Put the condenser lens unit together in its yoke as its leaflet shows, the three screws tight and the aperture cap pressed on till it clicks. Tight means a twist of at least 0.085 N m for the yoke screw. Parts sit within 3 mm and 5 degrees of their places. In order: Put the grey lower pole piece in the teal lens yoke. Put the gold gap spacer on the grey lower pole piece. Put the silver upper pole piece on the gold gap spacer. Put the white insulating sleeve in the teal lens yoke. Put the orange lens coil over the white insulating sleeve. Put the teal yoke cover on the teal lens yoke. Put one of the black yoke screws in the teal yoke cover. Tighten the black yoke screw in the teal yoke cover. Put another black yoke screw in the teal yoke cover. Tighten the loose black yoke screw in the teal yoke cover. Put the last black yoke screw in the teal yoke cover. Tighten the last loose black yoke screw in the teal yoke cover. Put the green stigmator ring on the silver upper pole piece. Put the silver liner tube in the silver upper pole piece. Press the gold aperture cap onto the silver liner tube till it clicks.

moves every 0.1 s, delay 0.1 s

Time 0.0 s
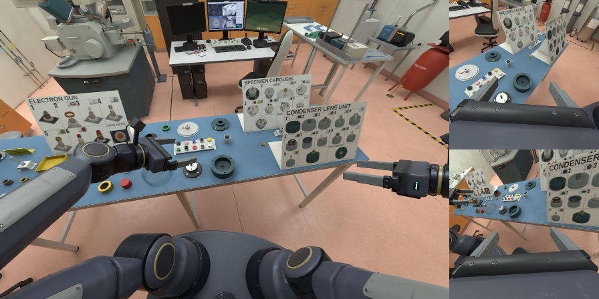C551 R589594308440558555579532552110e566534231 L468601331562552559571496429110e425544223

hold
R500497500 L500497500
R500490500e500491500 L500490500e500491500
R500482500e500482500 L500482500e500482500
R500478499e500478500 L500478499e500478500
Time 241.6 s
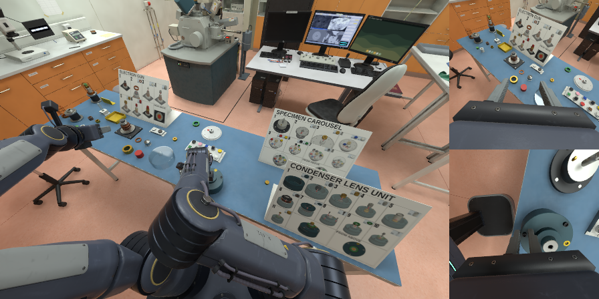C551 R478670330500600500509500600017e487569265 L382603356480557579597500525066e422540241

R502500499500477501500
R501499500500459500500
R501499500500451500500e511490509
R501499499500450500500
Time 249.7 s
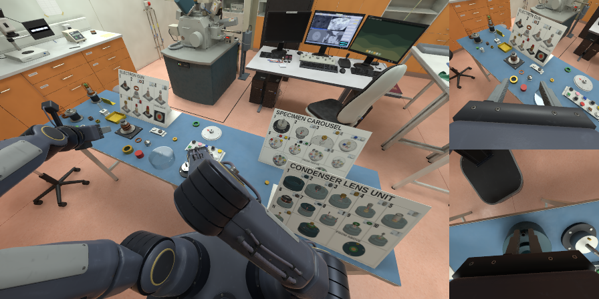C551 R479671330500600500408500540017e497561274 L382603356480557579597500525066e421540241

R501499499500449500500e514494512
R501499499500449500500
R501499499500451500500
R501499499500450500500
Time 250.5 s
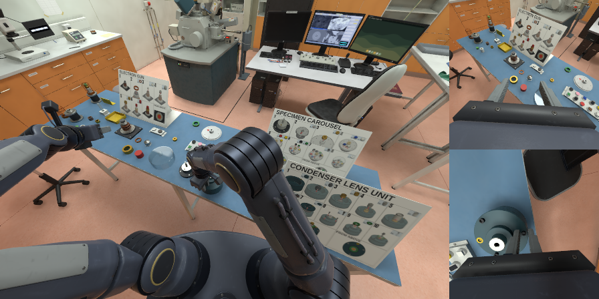C551 R479670331500600500457500410017e511555286 L382603356480557579597500525066e421540241

R500499499500451500500
R500499499500449500500
R501499499500450500500
R501500499500450500500
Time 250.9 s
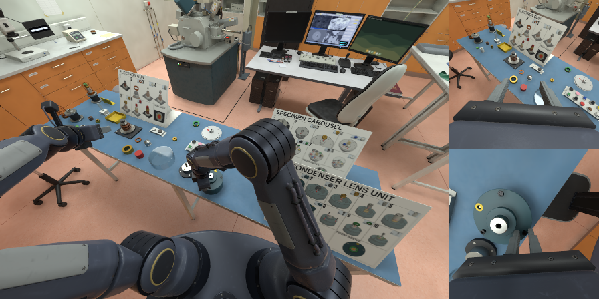C551 R478670330500600500531500405017e518555292 L382603356480557579597500525066e421540241

R501500499500450500500e514503512
R501499499500450500500
R501499498500450500500
R501499499500459501500
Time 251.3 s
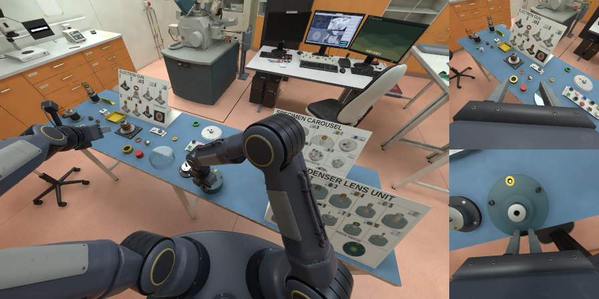C551 R478670331500600500588500452017e524557298 L382603356480557579597500525066e421540241

R501500499500479501500
R501500499500495500500
hold
R500499499500501500483
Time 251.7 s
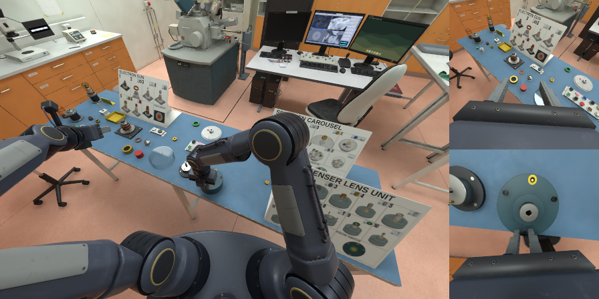C551 R478670330500600500598500479017e528558302 L382603355480557579597500525066e421540241

R501499499
hold
hold
hold
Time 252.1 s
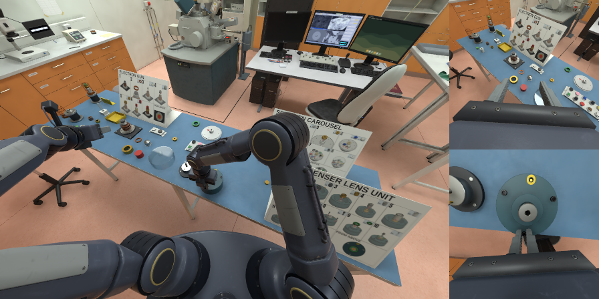C551 R479670330500600500598500478009e528558302 L382603356480557579597500525066e421540241

hold
R499499499500509500500
R499499499500529500500e489496490
R499499499501545501500
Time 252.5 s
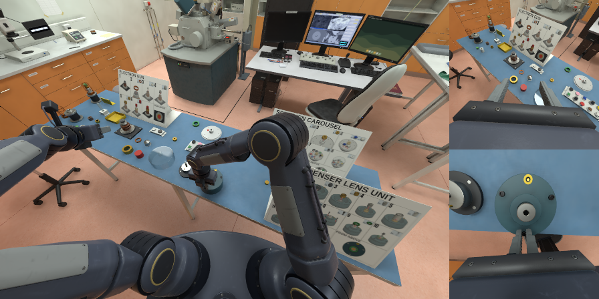C551 R479670330501600500595499468009e527558301 L382603356480557579597500525066e421540241

R499499499501551501500
R499499499500552500500
R499499499500552500500
R499499499501550501500
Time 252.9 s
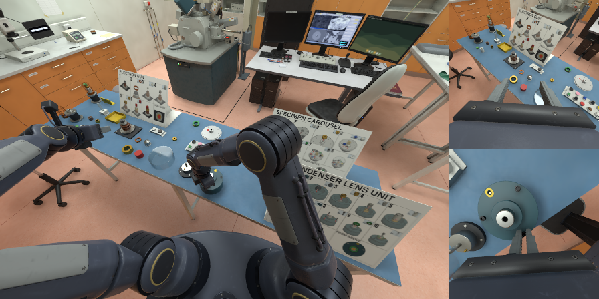C551 R479670330501600500547499412008e521556296 L382603356480557579597500525066e421540241

R499499499501551501500e481498484
R499499499500551501500
R499499499500552500500
R499499499500551500500
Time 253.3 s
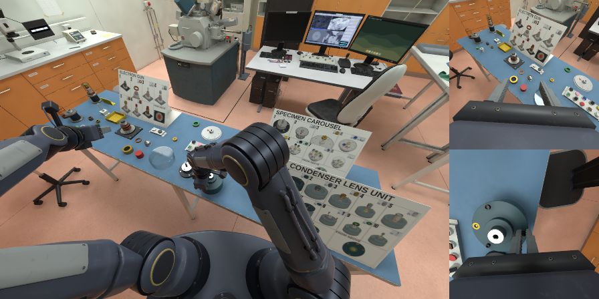C551 R479671330500600500473500404008e514555289 L382603356480557579597500525066e421540242

R499499499501551500500
R499499499501552501500e481504483
R499499499501552501500
R499499499501551501500
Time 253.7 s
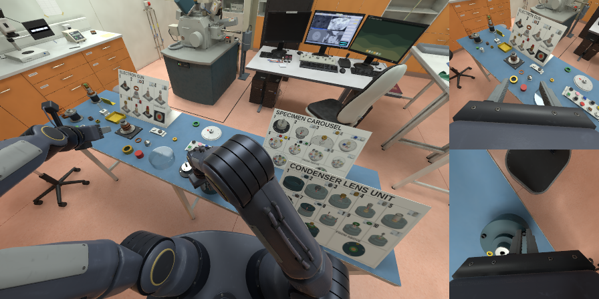C551 R479671330500600500414500449008e507556283 L382603356480557579597500525066e421540241

R499499499500551500500
R499499499500551500500
R499499499501552501500e482510484
R499499499501552501500
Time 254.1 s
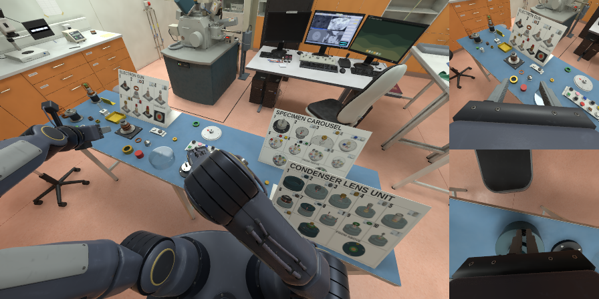C551 R479671330500600500402501522008e500559277 L382603356480557579597500525066e421540241

R499499499500552500500
R499499499500551500500
R499499499501551501500
R499499499501551501500e483514486
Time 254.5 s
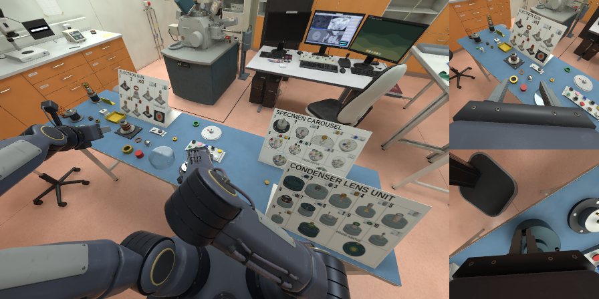C551 R479670330501600500445501584008e493563271 L382603356480557579597500525066e421540241

R499499499500551500500
R499499499500541500500
R499499499501521501500
hold
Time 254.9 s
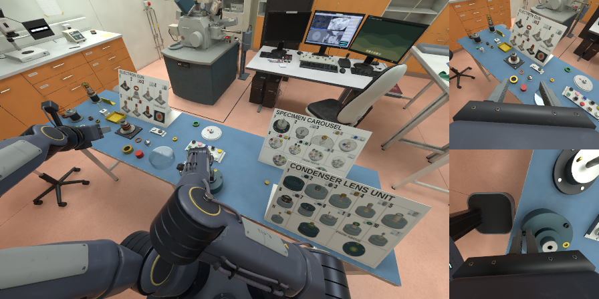C551 R479671331501600500507500600008e487568266 L382603356480557579597500525066e421540241

hold
R499499499500500500514
R499499499500500500509
hold
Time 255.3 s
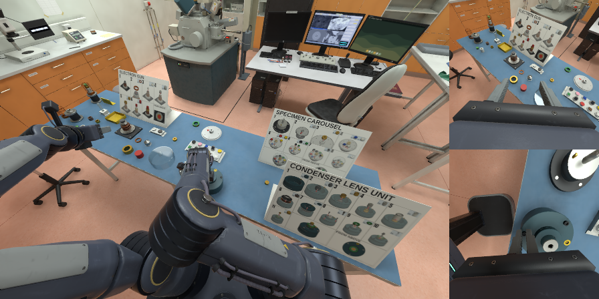C551 R479671331501600500509500600008e487569265 L382603356480557579597500525066e421540241

hold
hold
hold
R502500499500497501500
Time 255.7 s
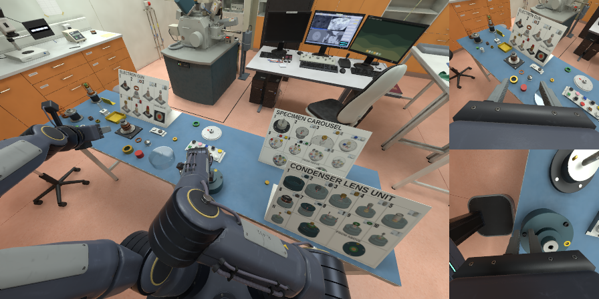C551 R478671330500600500509500600017e487569265 L382603356480557579597500525066e421540242

R502500499500481501500
R501499500500461500500
R500499500500452500500e511490509
R501499499501450500500
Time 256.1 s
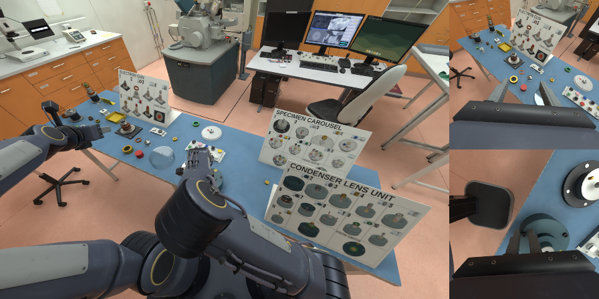C551 R479671331500600500470500595017e489566268 L382603356480557579597500525066e421540241

R501499498500450500500
R501499499500449500500
R501499500500450500500
R501499499500449500500e514492512
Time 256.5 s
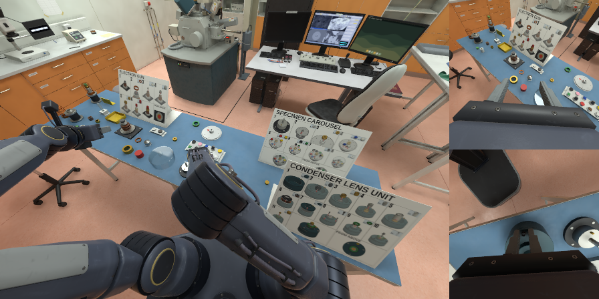C551 R479671330500600500413500549017e496561273 L382603356480557579597500525066e421540241

R500499499500450500500
R501500499500450500500
R501499499500450500500
R501499499500450500500
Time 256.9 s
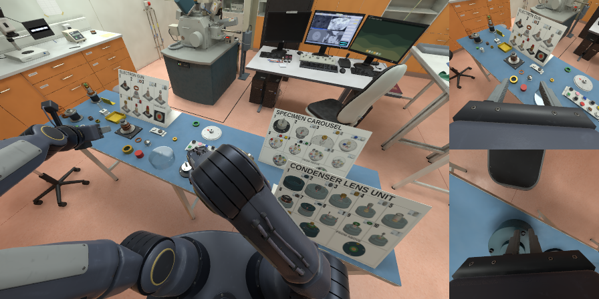C551 R479671331500600500403500474017e502558279 L382603356480557579597500525066e421540241

R501499499500451500500
R501499499500450500500e514497513
R501500499500449500500
R501500499500449500500
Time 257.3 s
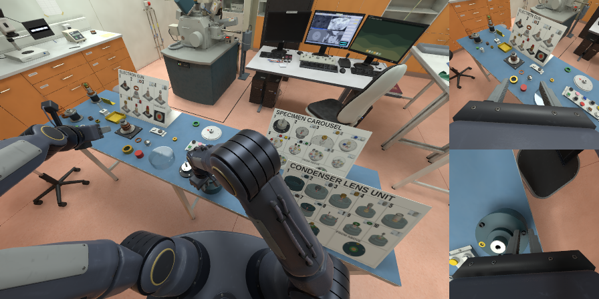C551 R479671330500600500448500415017e510556285 L382603356480557579597500525066e421540241

R501499499500451500500
R501499499500451500500
R501499499500449500500e514501512
R501499499500449501500
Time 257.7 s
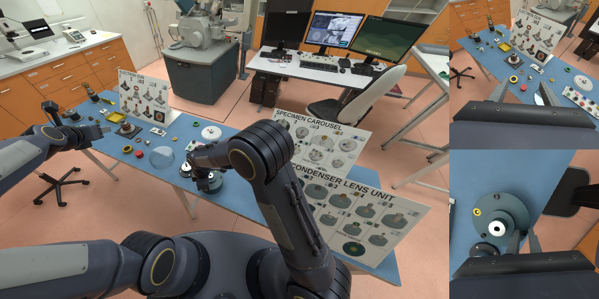C551 R479671330500600500521500402017e517555292 L382603356480557579597500525066e421540241

R500499499500450500500
R501499499500451500500
R501500499500451500500
R501500499500449500500
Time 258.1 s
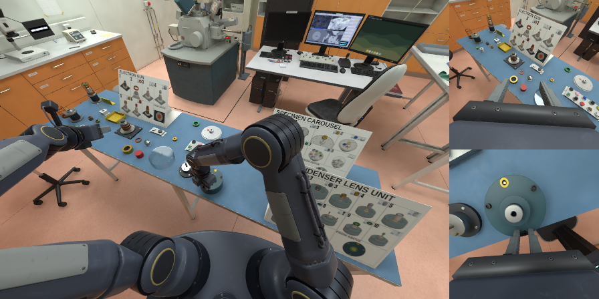C551 R479670330500600500583500444017e523556298 L382603356480557579597500525066e421540241

R501500499500449500500e513505512
R501499499500450501500
R501499499500451501500
R501500499500453500500
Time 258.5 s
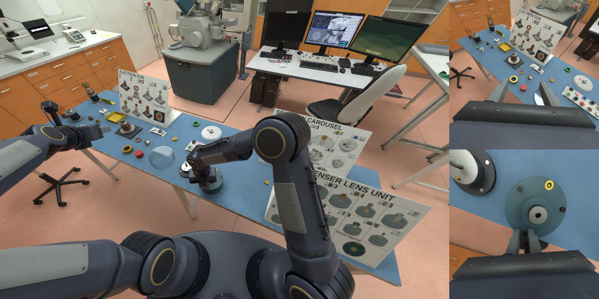C551 R478670331500600500598500518017e530559304 L382603356480557579597500525066e421540241

R501500499500470500500
R500499499501488500500
hold
R501499499500500500483
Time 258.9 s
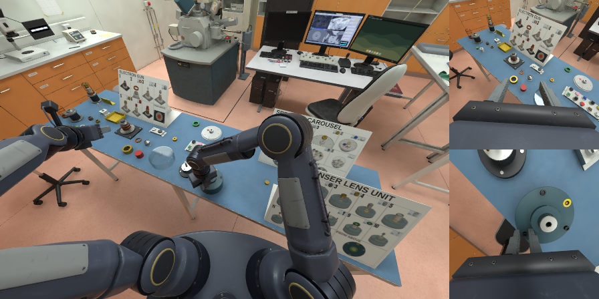C551 R478670330500600500585500552017e534561307 L382603355480557579597500525066e421540241

hold
hold
hold
hold
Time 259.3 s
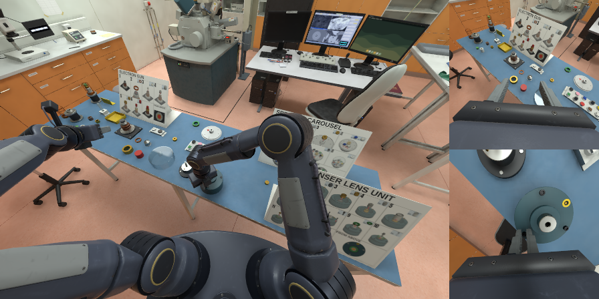C551 R479670331500600500585500552009e534561307 L382603355480557579597500525066e421540241

hold
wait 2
R500500498500523501500
R500500498500546501500e486492487
R500500498500553500500
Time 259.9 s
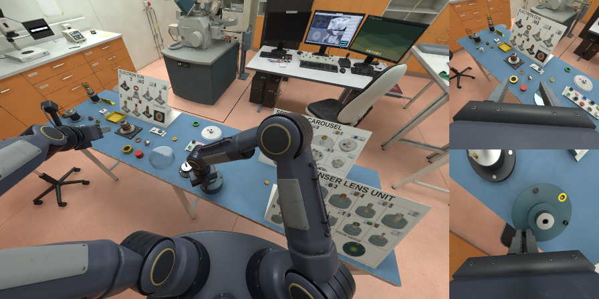C551 R479670331500600500595500530009e533560306 L382603355480557579597500525066e421540241

R500500498500553500500
R499500498500554500500
R499500498500555500500
R499500498500555500500
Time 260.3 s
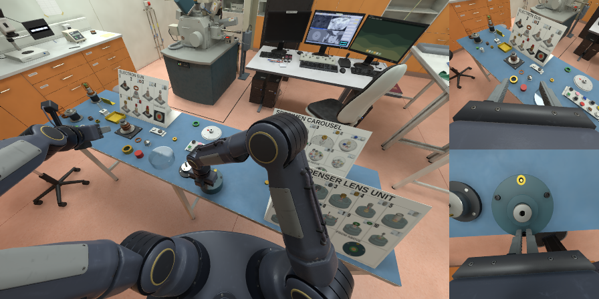C551 R479670331500600500588500452009e526557300 L382603355480557579597500525066e421540241

R499500498500551501500e482496484
R498500498500540501500
R498500499500525500500
R499500499500519500500
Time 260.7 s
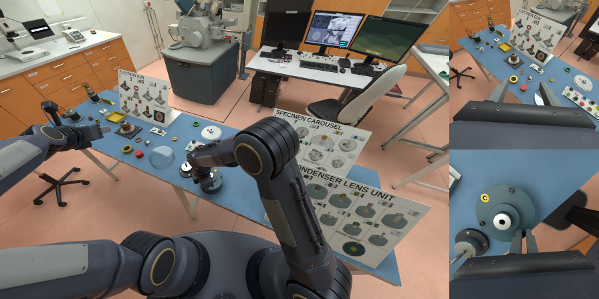C551 R479670331500600500540500408008e519555294 L382603356480557579597500525066e421540241

R499500499501518501500
R499500499501518501500
R499500499500518501500
R501499499500497500500
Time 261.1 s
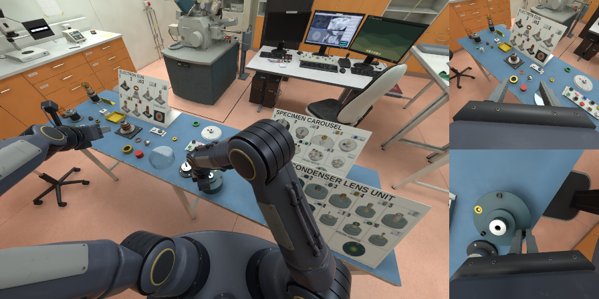C551 R479670330500600500514500401008e517555292 L382603356480557579597500525066e421540241

hold
hold
hold
hold
R501499499500513500500
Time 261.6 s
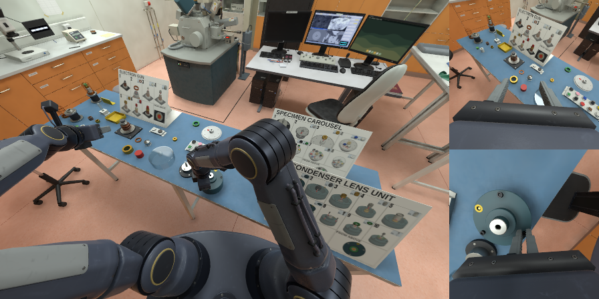C551 R479670330501600500520500402008e517555292 L382603356480557579597500525066e421540241

R501499499500527500500
R501499499501531500500
R501499499501527500500
R501499499500517500500
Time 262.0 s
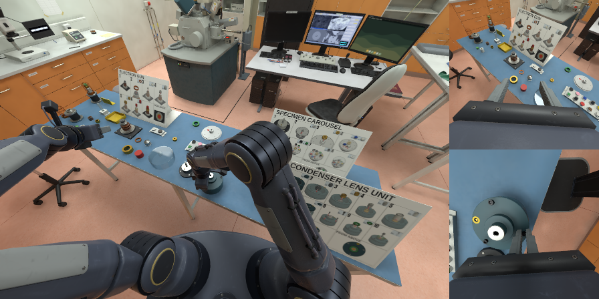C551 R479670330501600500490500401008e515555290 L382603356480557579597500525066e421540241

hold
hold
R501499499500500500514
R501499499500500500509
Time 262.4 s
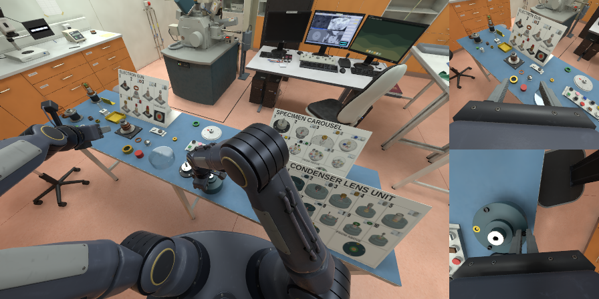C551 R479670330501600500475500403009e514555289 L382603356480557579597500525066e421540241

hold
hold
hold
hold
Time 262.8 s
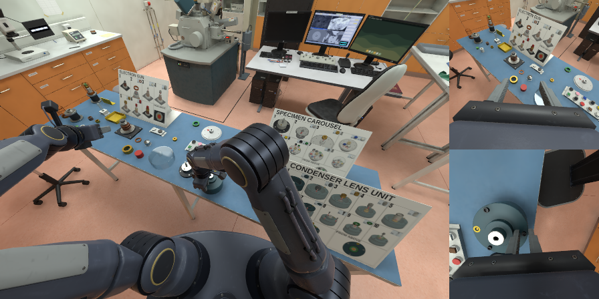C551 R479670330501600500475500403018e514555289 L382603356480557579597500525066e421540241

R500498499
R501488499
R501476499
R502468499e510486486
R505466500501499500500e511485485
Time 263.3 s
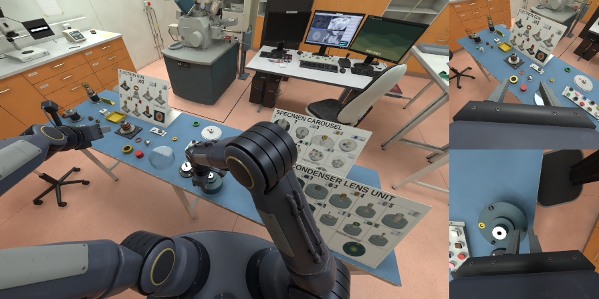C551 R479663330501600500475500403018e516553287 L382603356480557579597500525066e421540241

R512469502502496498500
R520472505503491495500
R528478508504488493500
R534481510506486492500
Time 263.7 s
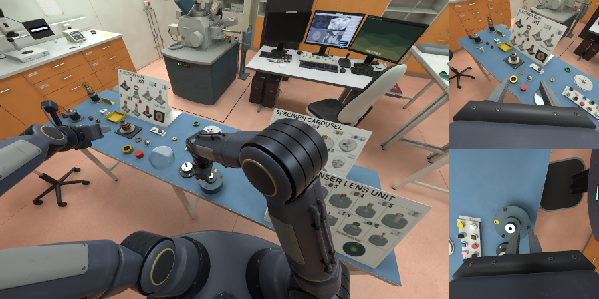C551 R485651332505600504485505401018e521546281 L382603356480557579597500525066e421540241

R536483510506485491500
R536483511506485491500
R536483511506485491500
R535483511506485491500
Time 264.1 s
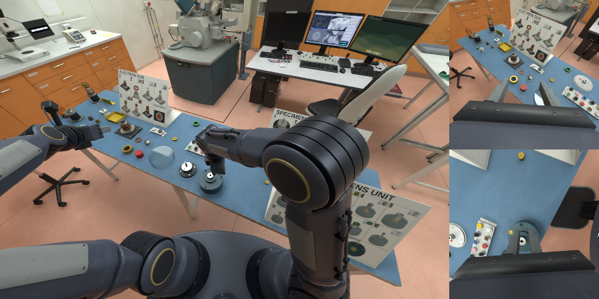C551 R500643338515598515508514401018e528542277 L382603356480557579597500525066e421540241

R536483511507485491500
R536483511507485491500e515491486
R534483511506485491500e515492487
R534482511506485491500e518493488
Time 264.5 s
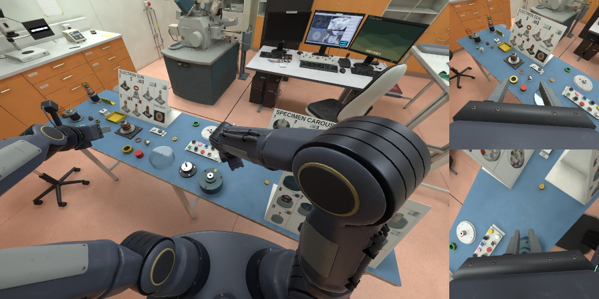C551 R515636343523593529533520408018e536538272 L382603356480557579597500525066e421540241

R536482511506485491500e520493487
R535483511506485491500
R534483511506485491500
R534482511506485492500
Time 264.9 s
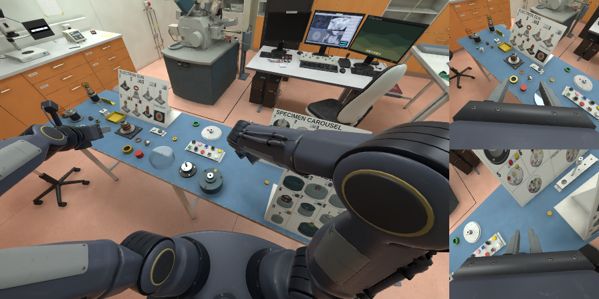C551 R530629348527586543556522420018e544535266 L382603356480557579597500525066e421540241

R534482511506485492500
R535482511507485491500
R534482510507486491500
R533482510506485491500
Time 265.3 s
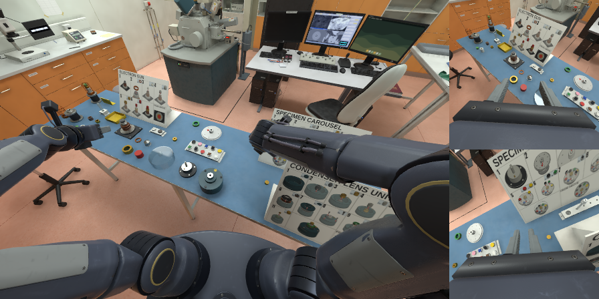C551 R545621354526578557576520438018e556533261 L382603356480557579597500525066e421540241

R533483511506485492500
R534482511506485492500
R533481510506485491500
R533481510507485491500
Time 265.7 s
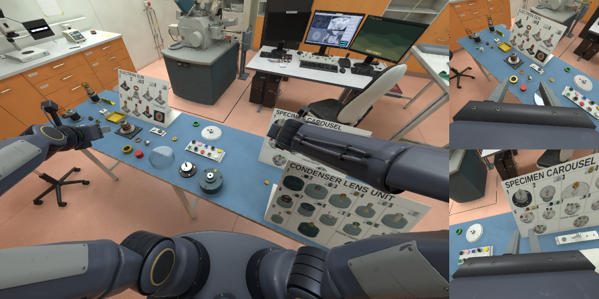C551 R559613359521570568590514458018e568533255 L382603356480557579597500525066e421540241

R533482511507485491500
R532482511506485491500
R530483510505486492500
R526485508505488494500
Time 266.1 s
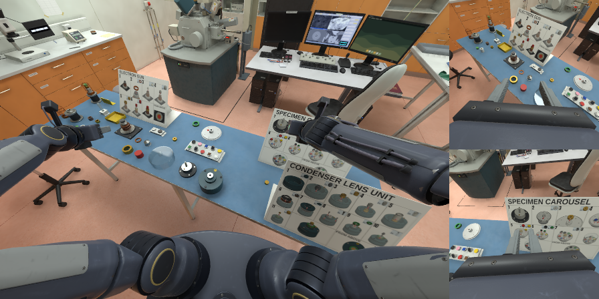C551 R573606364513561578598504481018e577535249 L382603356480557579597500525066e421540242

R516491504504493496500
hold
hold
hold
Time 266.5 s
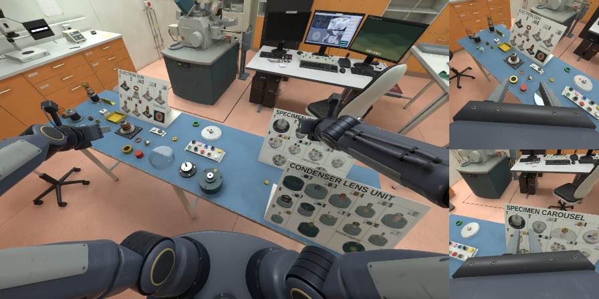C551 R578603366508557582599500490018e580536247 L382603356480557579597500525066e421540242

R500499499 B500500499
B497504490
B493512474
B490520457
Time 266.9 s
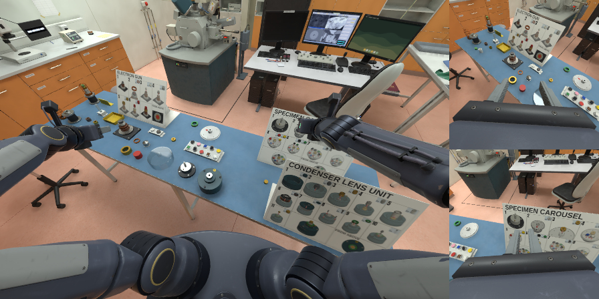C551 R578603366508557582599501489018e579536248 L382603355480557579597500525066e421540240

B487525446
B485528438
B485528438
B486526442
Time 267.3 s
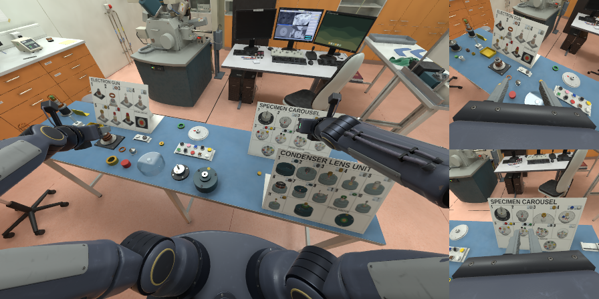C551 R578603366508557582599500489018e581536250 L382603356480557579597500525066e422540240

B489520455
B493513470
hold
hold
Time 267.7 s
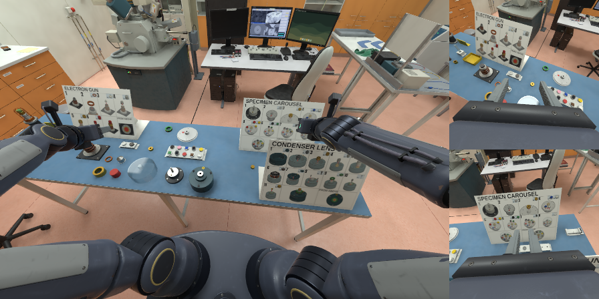C551 R578603366509557582599500489018e580536248 L382603356480557579597500525066e422540242

hold
hold
hold
R500499499
